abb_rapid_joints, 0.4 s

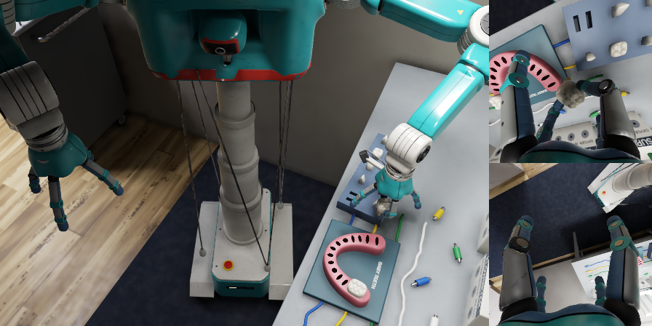R joints 101 48 -88 69 -70 89 131, 555 -218 405, 0 0 -100, 0 100 0, 126, tips 0 -73 123, 72 0 123, 0 72 123, -72 0 123. L joints 45 76 -70 109 -106 67 -134, 375 392 124, 0 0 -100, -100 -1 0, 29, tips 0 21 122, 77 0 121, 0 -21 122, -75 0 122. Torso joints 638. Base. Camera 982 115 988, -64 -6 -76, -5 100 -3
T_ROB_R: MoveAbsJ [101.2,47.6,-88.4,69.4,-70.3,89.0,130.7], vmax, fine, tool0;
T_ROB_R: g_MoveTo 126.1;
T_ROB_R: Set_thumb [0.0,-72.6,123.2];
T_ROB_R: Set_index [72.4,0.0,123.3];
T_ROB_R: Set_middle [0.0,72.4,123.3];
T_ROB_R: Set_ring [-72.4,0.0,123.3];
T_ROB_L: MoveAbsJ [44.9,75.9,-69.9,109.5,-105.5,66.8,-133.9], vmax, fine, tool0;
T_ROB_L: g_MoveTo 28.7;
T_ROB_L: Set_thumb [0.0,20.9,122.2];
T_ROB_L: Set_index [76.8,0.0,121.4];
T_ROB_L: Set_middle [0.0,-21.2,121.9];
T_ROB_L: Set_ring [-75.4,0.0,122.0];
Set_torso [637.5];
Set_base [0.0,0.0,0.0];

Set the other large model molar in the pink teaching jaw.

T_ROB_R: MoveAbsJ [101.2,47.6,-88.4,69.5,-70.3,89.1,130.8], vmax, fine, tool0;
T_ROB_R: Set_middle [0.0,72.3,123.3];
T_ROB_L: MoveAbsJ [48.9,66.0,-71.2,97.4,-105.2,68.1,-149.1], vmax, fine, tool0;
T_ROB_L: g_MoveTo 13.9;
T_ROB_L: Set_thumb [0.0,10.6,118.3];
T_ROB_L: Set_index [75.8,0.0,121.8];
T_ROB_L: Set_middle [0.0,-7.8,116.0];
T_ROB_L: Set_ring [-75.8,0.0,121.8];
